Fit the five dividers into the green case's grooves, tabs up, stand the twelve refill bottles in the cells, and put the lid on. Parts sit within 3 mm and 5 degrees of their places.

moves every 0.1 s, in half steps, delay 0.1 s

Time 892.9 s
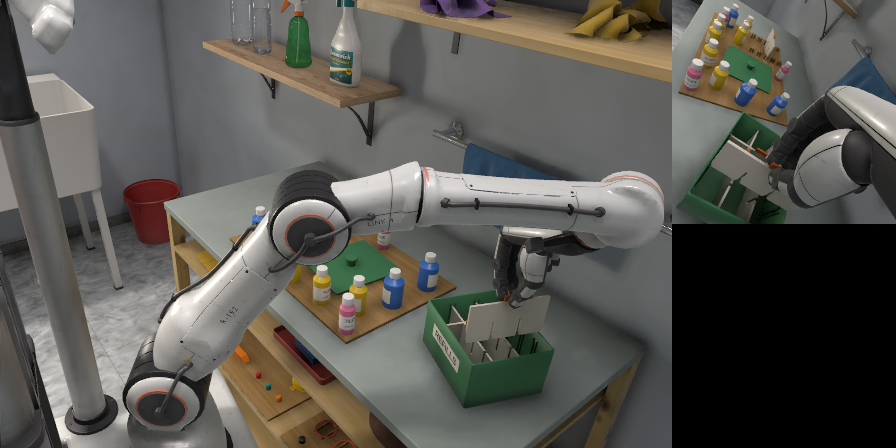C530 R581648444498600507475493597000t521556676i533576678m509576677r485560580l469560572e493592409

R498510500506496501500
R498520498
R498528500
R498532500
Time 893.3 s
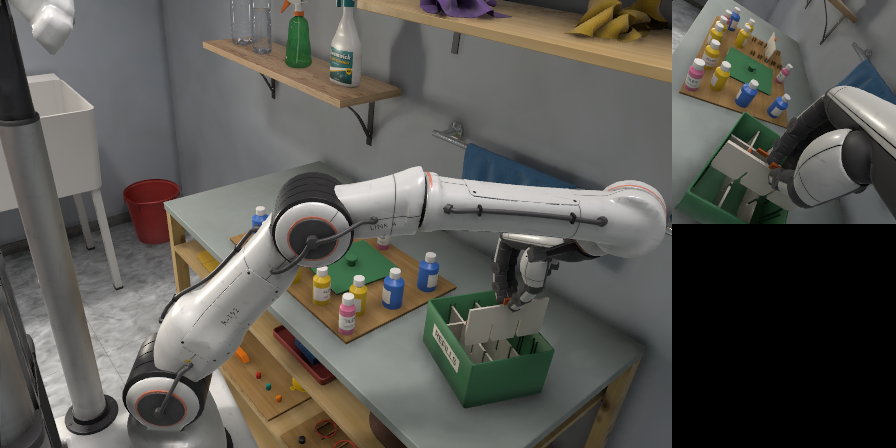C530 R581651444497600509473490596000t521556676i533576678m509576677r485560580l469560572e494593408

R498532500500500500500
R498534498
R498538498
R498542498
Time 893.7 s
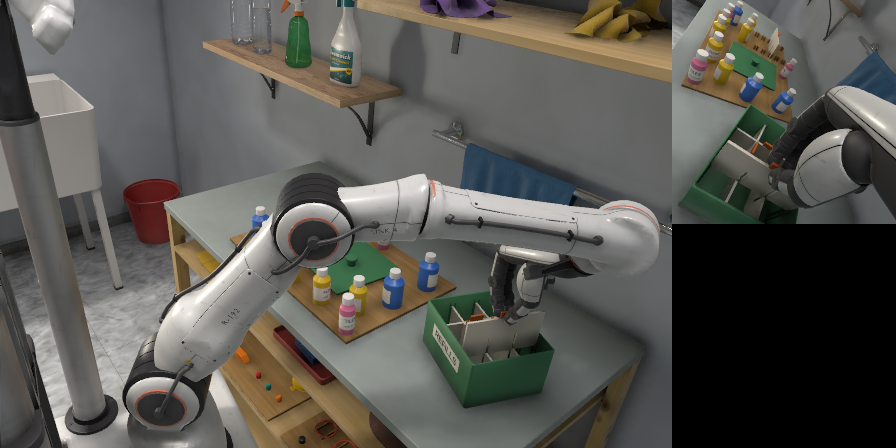C530 R581659444497600509473490596000t521556676i533576678m509576677r485560580l469560572e494593408

R498542498
R498534498
R499526496
R498532498
